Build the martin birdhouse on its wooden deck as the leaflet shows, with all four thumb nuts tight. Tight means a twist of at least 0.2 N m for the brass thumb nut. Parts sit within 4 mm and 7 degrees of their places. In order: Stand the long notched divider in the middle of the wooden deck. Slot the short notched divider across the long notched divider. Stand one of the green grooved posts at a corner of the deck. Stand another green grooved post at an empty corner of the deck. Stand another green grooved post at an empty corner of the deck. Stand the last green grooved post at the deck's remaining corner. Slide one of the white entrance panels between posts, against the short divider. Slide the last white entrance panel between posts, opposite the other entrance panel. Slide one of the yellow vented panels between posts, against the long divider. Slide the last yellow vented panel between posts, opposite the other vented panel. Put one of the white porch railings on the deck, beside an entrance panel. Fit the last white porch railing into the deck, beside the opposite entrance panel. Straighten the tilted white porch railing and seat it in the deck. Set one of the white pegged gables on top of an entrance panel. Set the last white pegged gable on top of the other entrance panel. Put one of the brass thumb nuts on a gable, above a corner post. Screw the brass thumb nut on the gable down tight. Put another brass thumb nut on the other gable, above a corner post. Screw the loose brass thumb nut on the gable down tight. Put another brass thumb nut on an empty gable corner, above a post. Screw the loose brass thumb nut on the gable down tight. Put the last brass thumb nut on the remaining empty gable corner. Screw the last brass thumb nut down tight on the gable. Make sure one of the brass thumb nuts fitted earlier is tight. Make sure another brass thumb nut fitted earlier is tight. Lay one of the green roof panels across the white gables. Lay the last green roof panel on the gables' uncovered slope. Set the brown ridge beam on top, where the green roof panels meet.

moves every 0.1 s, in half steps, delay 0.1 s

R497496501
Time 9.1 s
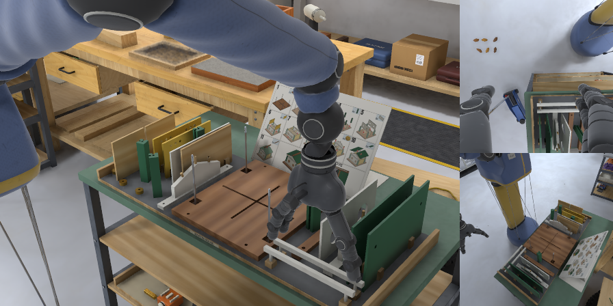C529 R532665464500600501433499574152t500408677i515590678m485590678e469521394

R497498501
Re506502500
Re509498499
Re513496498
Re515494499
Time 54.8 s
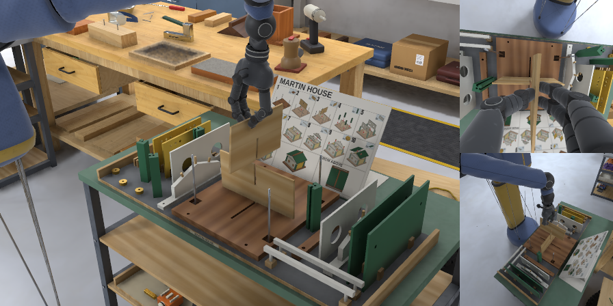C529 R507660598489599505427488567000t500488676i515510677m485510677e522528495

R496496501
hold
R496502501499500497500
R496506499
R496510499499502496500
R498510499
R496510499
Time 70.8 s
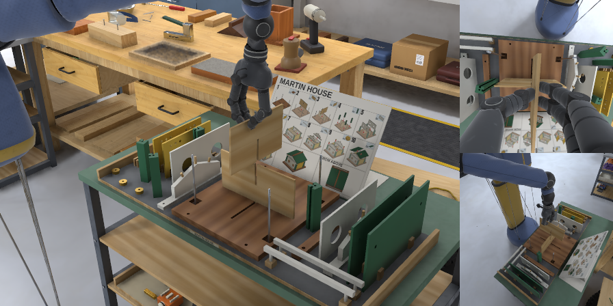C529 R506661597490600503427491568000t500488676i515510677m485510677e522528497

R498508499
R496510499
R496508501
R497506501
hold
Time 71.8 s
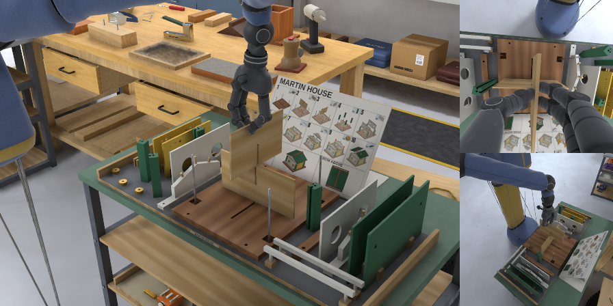C529 R506666598490600503427491568000t500488676i515510677m485510677e523531497

R496536499e504520508
R496548499e504526512
R494548498
R494542498
R494532498
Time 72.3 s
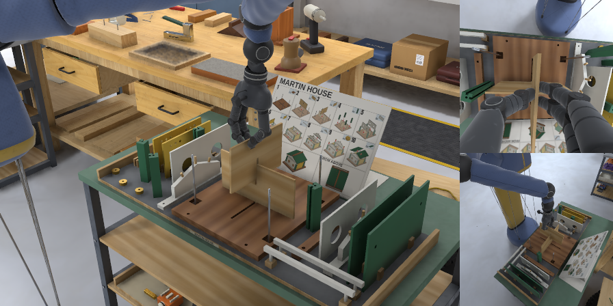C529 R506678597490599502427491568000t500488676i515510677m485510677e524538501

R496520499e505532493
R496512499e504536489
R498510499501500498500e504532489
hold
R497498501
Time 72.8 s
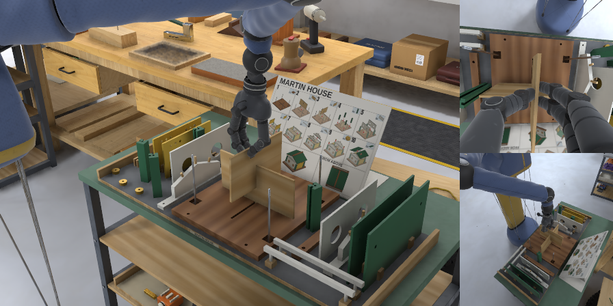C529 R506683597491600503427491568000t500488676i515510677m485510677e525544499

hold
hold
hold
R496506499
R494518498503500499500
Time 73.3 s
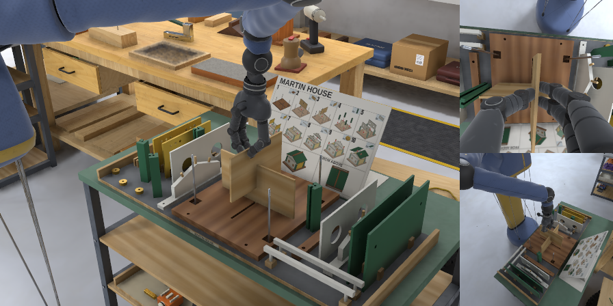C529 R506683597491600503427491568000t500488676i515510677m485510677e525545499

R492532497503500497500
R492542497
R496540499
R496532499
R496522501
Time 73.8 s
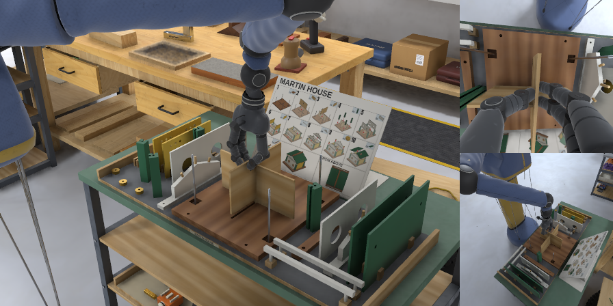C529 R505694597492600504427491568000t500488676i515510677m485510677e525552501

R496514499501500498500e500508506
R496510499
R496510499
hold
hold
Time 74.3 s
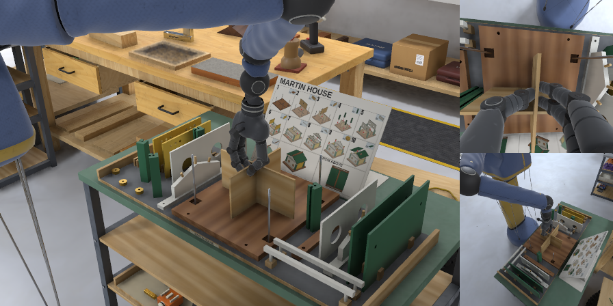C529 R505698597492600504427492568000t500488676i515510677m485510677e525553502

hold
hold
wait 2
R497500501
R497504501t500522488i500483492m500481491
Rt500508497i500494498m500493498
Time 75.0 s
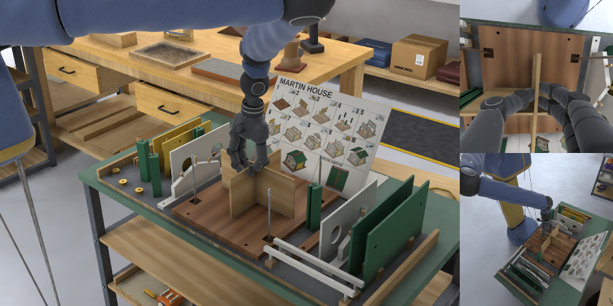C529 R505698597493600504427492568000t500488676i515510677m485510677e525554502

Rt500499500i500501500m500501500
R498500499t500498500i500502500m500502500
hold
hold
Rt500497500i500503500m500503500
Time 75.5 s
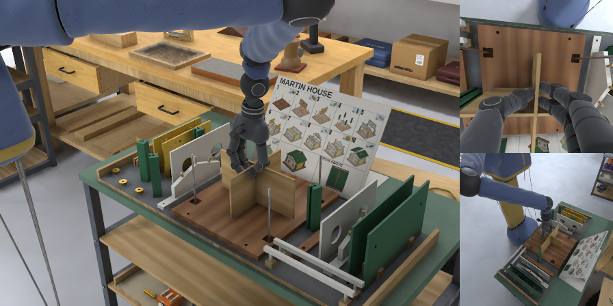C529 R505699597493600504427492568004t500486676i515513677m485513677e525554502

Ri500504500m500504500
Rt500497500i500503500m500503500
Rt500498500i500502500m500502500
Rt500497500i500503500m500503500
R497494501t500497500
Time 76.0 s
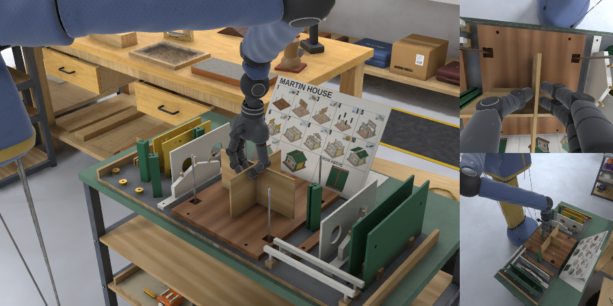C529 R505699597493600504427492568012t500482676i515516677m485516677e525554502

R497488501i500503500m500503500
R498468499
R498450499t500498500i500502500m500502500
R506448496499510502500
R514458490497524501500t500498500i500502500m500502500e500484477
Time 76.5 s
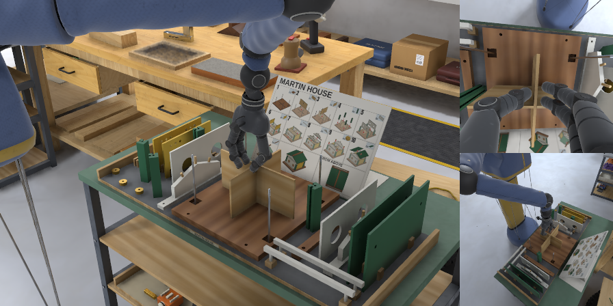C529 R506690596492600505429491570019t500478676i515520677m485520678e525550498

R524472487498532499500e500490477
R529484485498536499500t500498500i500502500m500502500e500500477
R531490485498536499500
R528492482498536499500t500498500i500502500m500502500
R527492484498538499500
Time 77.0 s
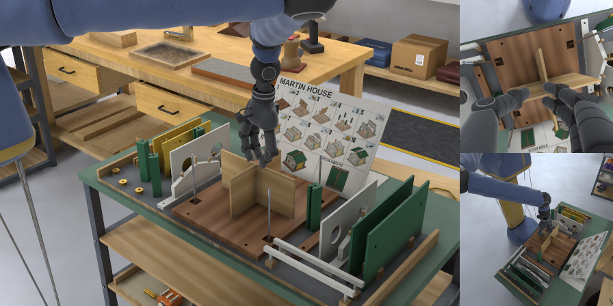C529 R514686592494600506456492589023t500476676i515522678m485522678e525548491

R527492484498538499500i500502500m500502500
R529494485496538499500t500499500
R529494485496536499500t500498500e500504487
R526496486499536497500e499502485
R527496484499538497500i500502500m500502500
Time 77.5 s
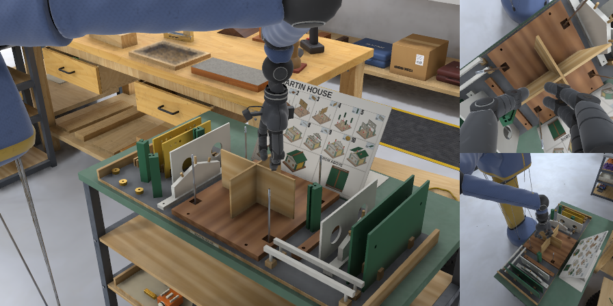C529 R523685588497600505491494599027t500474676i515524678m485524678e525549486

R528496482498538499500
R529494485498536499500t500499500
R529498485498536499500
R527498484499538497500t500498500i500501500m500501500
R527498484499538497500e499504491
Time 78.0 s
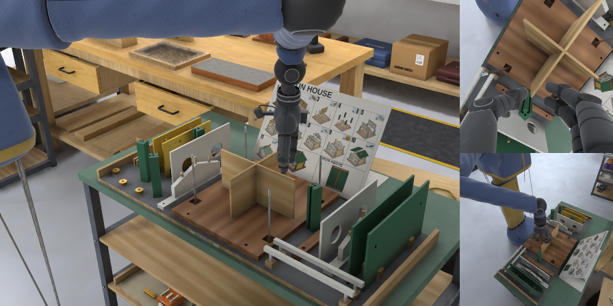C529 R532685583499600505530496595031t500472676i515526678m485526678e525552481

R529500485498536499500t500498500i500502500m500502500
R529502485498536499500
R527504484498538499500i500502500m500502500
R527502484499538497500t500499500
R527502484499536497500t500498500i500502500m500502500
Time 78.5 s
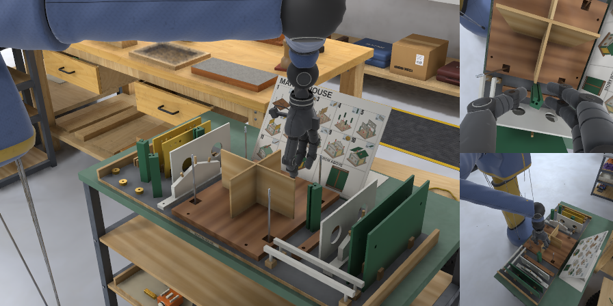C529 R540686579501600503559497581034t500471676i515528678m485528678e524554478

R529502485499536497500e499510496
R529506485498536499500t500498500i500502500m500502500e500510500
R526512486498534499500e502516501
R522518487498530499500e501520503
R512518491501518498500e503514503
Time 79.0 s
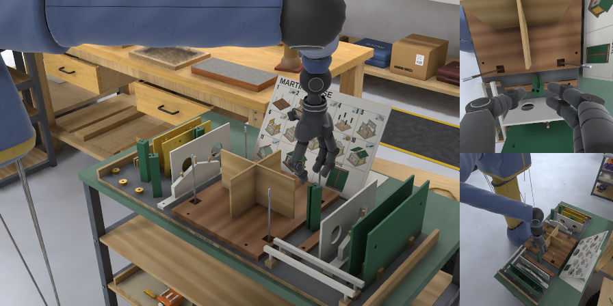C529 R548690575502600501582498557039t500468676i515530678m485530678e524557477

R503516497501506498500
R497508501
hold
R496498501
hold
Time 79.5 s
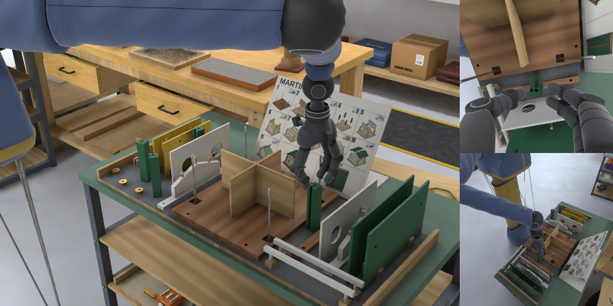C529 R549693575503600502584497555039t500468676i515530678m485530678e524558477

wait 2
R496506499
R496516501
R497530501
R497540501
R496546501
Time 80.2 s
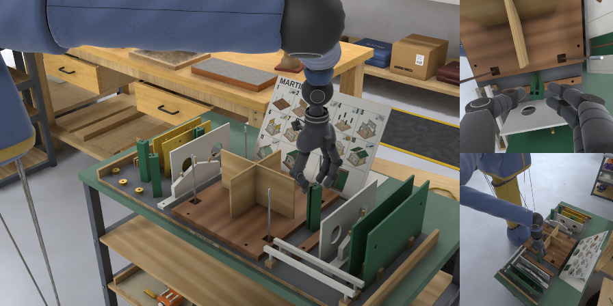C529 R549698575502600502584497555039t500468676i515530678m485530678e525562479

R496546501e500526513
R498546499e500524517
R498542499
R498532499
R496522499
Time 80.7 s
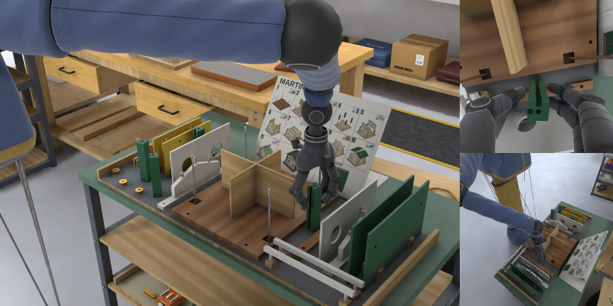C529 R549712575502600501583497555039t500468676i515530678m485530678e525568483

R496508499
hold
hold
Rt500504500i500496500m500496500
Rt500505500
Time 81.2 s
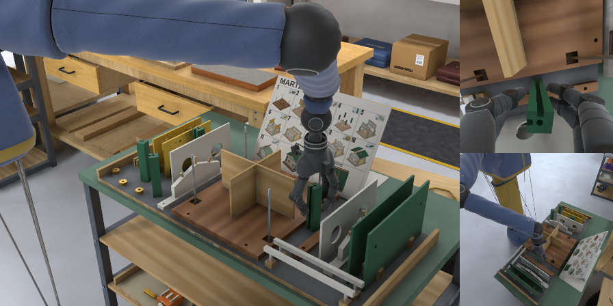C529 R549714575503600502584497555036t500470676i515529678m485529678e524569483

Ri500496500m500496500
Rt500505500i500496500m500496500
Rt500505500i500496500m500496500
Ri500496500m500496500
Rt500505500i500496500m500496500
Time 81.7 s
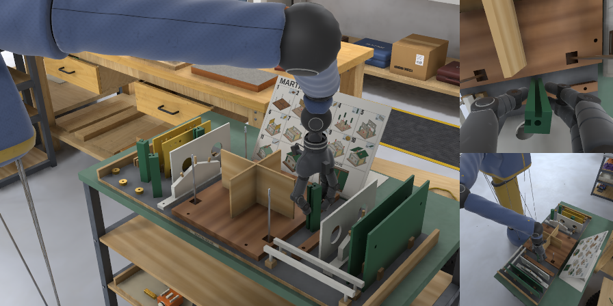C529 R549714575503600502584497555025t500476677i515524678m485524678e524569483

Rt500505498i500497499m500497499
Rt500517493i500488496m500488496
Rt500528487i500479492m500479492
Rt500530485i500476490m500476490
Ri500475490m500475490
Rm500474490
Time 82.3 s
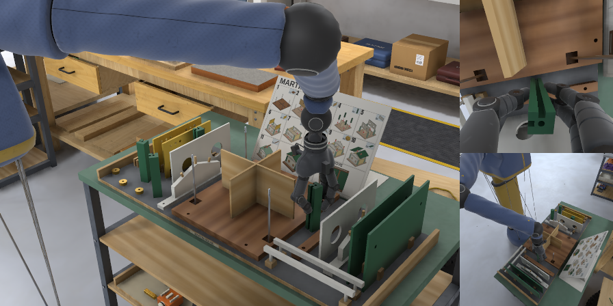C529 R549714575502600502584497555021t500480675i515523678m485523678e524569483

hold
hold
R497484501
R497470501
R497446503
R500426506500498500500e501462492
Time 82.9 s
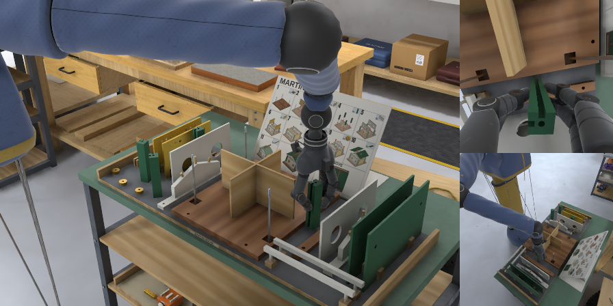C529 R549710575503600502583497555020t500480675i515523678m485523678e525566481

R504412518500494500500
R508408532500492500500
R508408543497490501500
R511408546497488501500
R511410546498488499500e502454537
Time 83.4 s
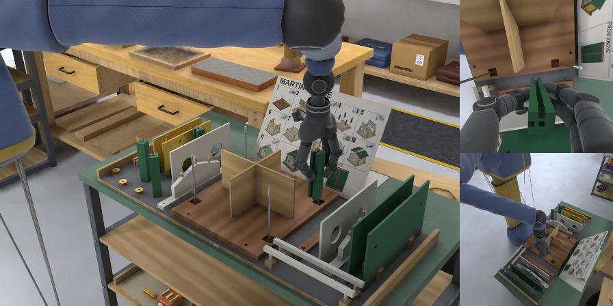C529 R551686583503600502579497561020t500480675i515523678m485523678e525555484

R510412548500488500500e500454540
R512416551500486500500e500462549
R515430554498484499500e499468557
R512464551498486499500
R508498543500488500500
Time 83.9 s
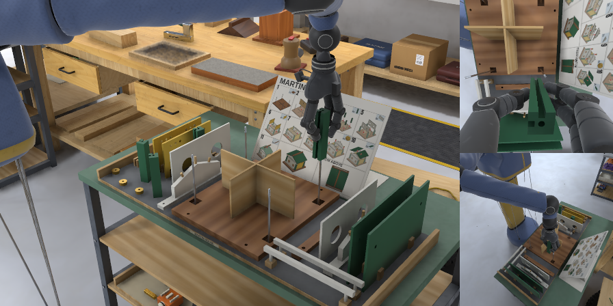C529 R555665596502600502571497571020t500480675i515523678m485523678e525544496

R504512525
R501510509500498500500
R497506501
R496502501
hold
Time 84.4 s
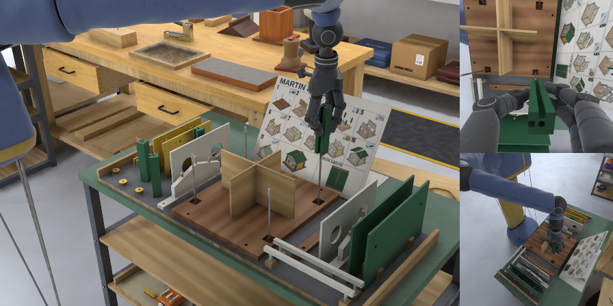C529 R556669601502600502568497574020t500480675i515523678m485523678e525546500

hold
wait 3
R496496499
hold
R496498499501500498500
R494502498503502497500
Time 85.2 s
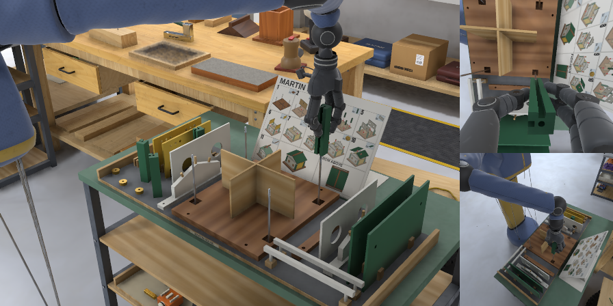C529 R556669601502600502568497574020t500480675i515523678m485523678e525546500

R494506498503504497500
R496508499
R496514499
R496522501
R496532501
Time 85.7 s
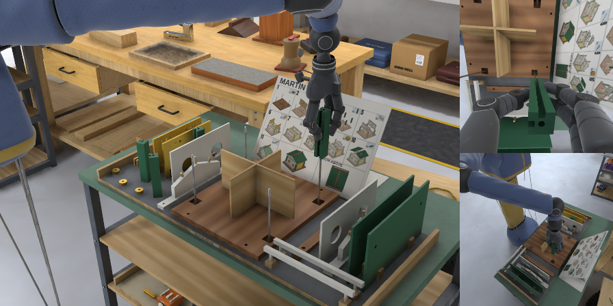C529 R556672601503600504569495572020t500480675i515523677m485523678e525549498

R498540499e500524511
R498550499e501526515
R496560499t500528487i500475490m500474489
R496568501
R496578501
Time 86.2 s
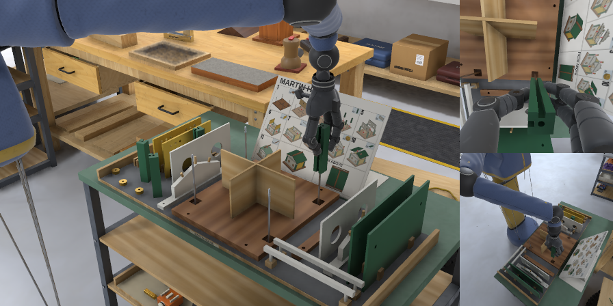C529 R556687601503600504569495572020t500480675i515523677m485523678e525557502

R496572501e498546523
R496568499e497540520
R496558499
R496540499
R494520500
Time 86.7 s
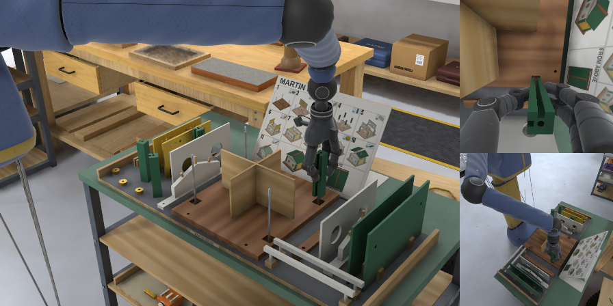C529 R556707601503600503569495572020t500479675i515523677m485523678e525567506

R492510499
R492506499
R492506497
R494504498
R499502497
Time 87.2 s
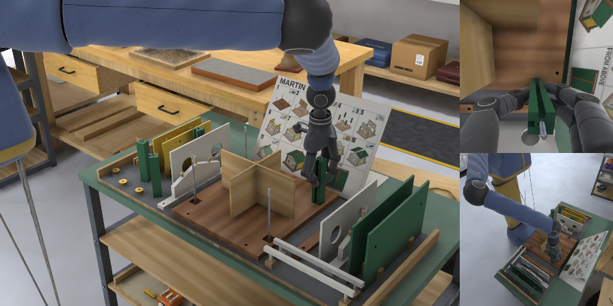C529 R556710601504600504569495572020t500480675i515523678m485523678e525568506

R503500499
R504500499
R503500499
R503498499
R501498498
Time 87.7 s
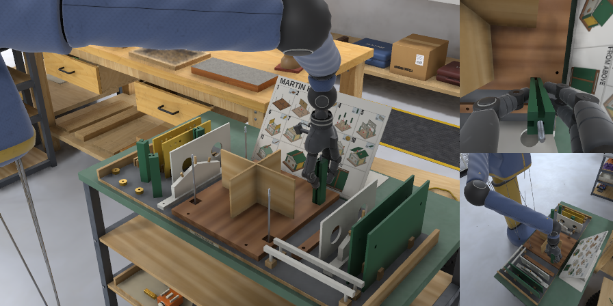C529 R556710601503600504569495572020t500479676i515522677m485522677e524569507

R496498499
R492500497
R488498498
R487496500
hold
R492496497
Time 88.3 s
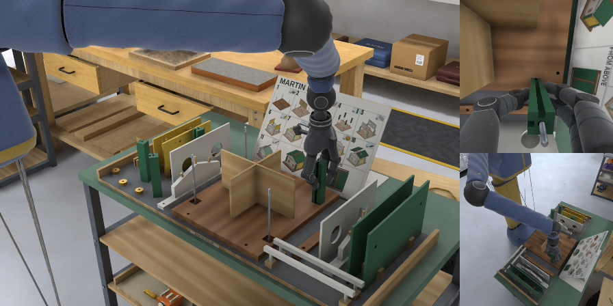C529 R556711601504600504569495572020t500480675i515523678m485523678e524569506

R496498499
R499498497
hold
R498498499
hold
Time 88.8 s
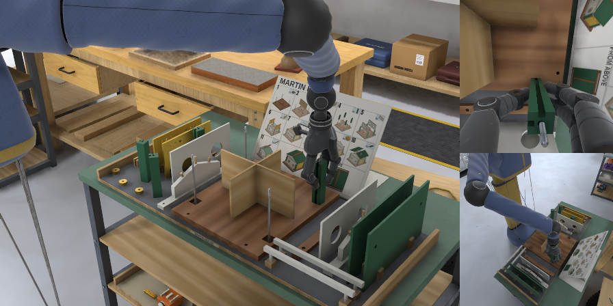C529 R556711601504600504569495572020t500480676i515523678m485523677e524569506

hold
R498502499
R498508499
R497506501
R497502501499500502500
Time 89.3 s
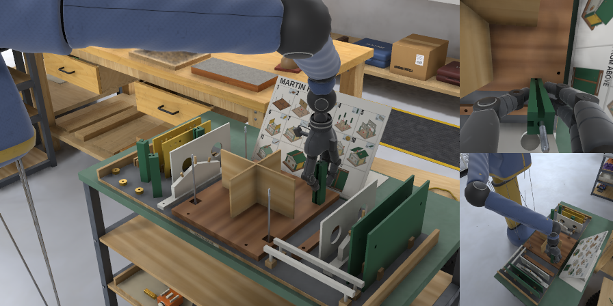C529 R556713601503600504569495572020t500480676i515522678m485523677e524571507

hold
R496500499500500500500t500526488
Rt500525489i500476490m500475490
Rt500519492i500482493m500482493
Rt500506498i500494498m500494498
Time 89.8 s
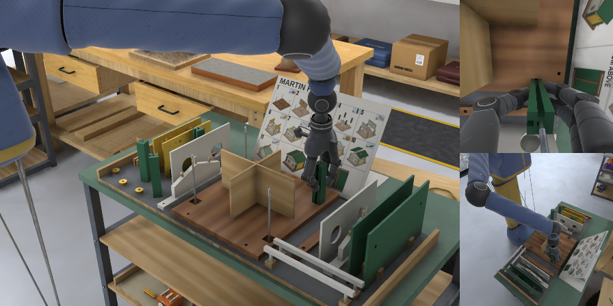C529 R556713601503600504569495572022t500478676i515523678m485523678e524571507

Rt500499500i500501500m500501500
Rt500498500i500502500m500502500
Rt500498500i500502500m500502500
hold
Rt500496500i500504500m500504500
Rt500494500i500504500m500504500
hold
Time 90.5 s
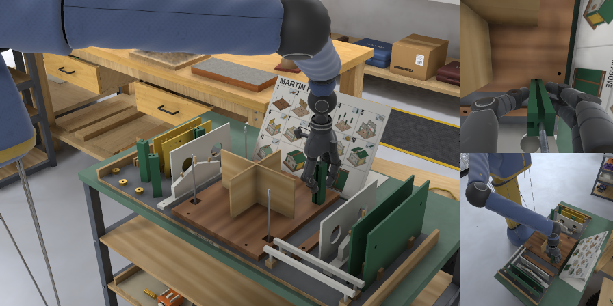C529 R556713601503600504569496572030t500475676i515527678m485527678e524571507

Rt500496500m500501500
R497496501t500497500i500502500m500501500
R497494501e499496510
R497490501e499498508
R498472499e501494498
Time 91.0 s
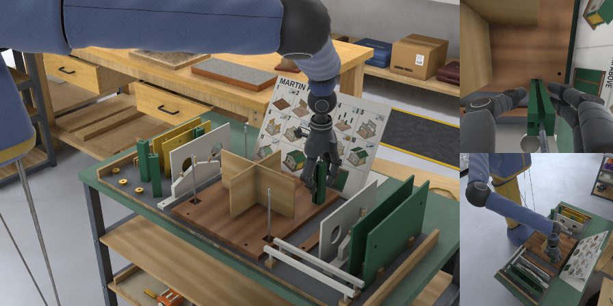C529 R556713601503600504569495572039t500469676i515530678m485530678e524570508

R498452499e502480494
R497424501e503464491
R494406500e504454489
R486396504500498500500e503450484
R473398505500494500500
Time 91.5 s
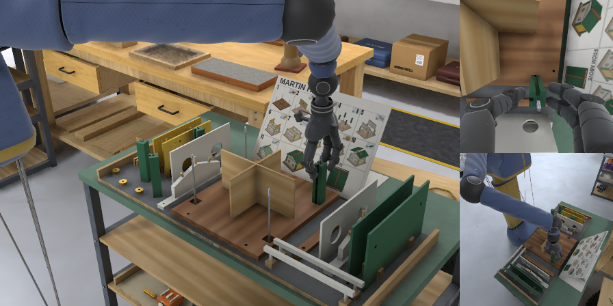C529 R555692601503600504568495573039t500469676i515531678m485530678e525558502

R445414510497488501500
R420434516497484501500e499464504
R402462518497480501500
R393480519497478501500
R391490519497476501500
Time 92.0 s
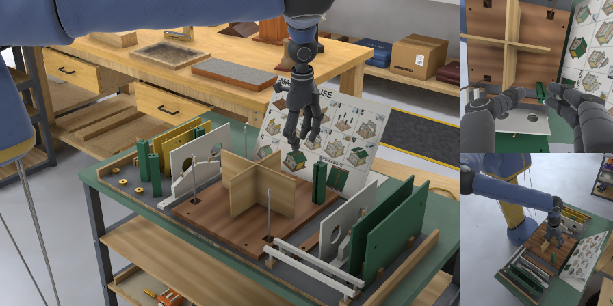C529 R537678604503600504558495582039t500469676i515531678m485530678e525550501

R391492519499476502500e498496523
R391492521499476502500e497492531
R391490521499476502500e497498533
R391492519499478502500e496500535
R391494519499478502500e495500543
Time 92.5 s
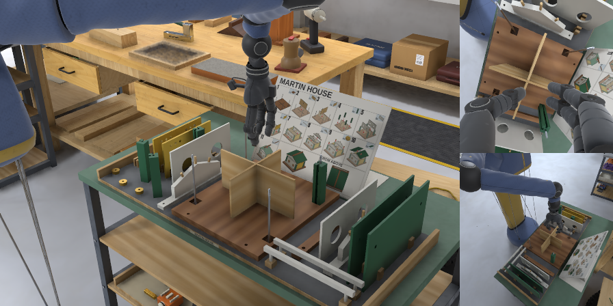C529 R507676609502600504538495593039t500469676i515531678m485530678e524548509

R393492519497476501500
R391494519497476501500
R391496519499476502500
R393494519499478502500e488502557
R394500517499478502500e486500563
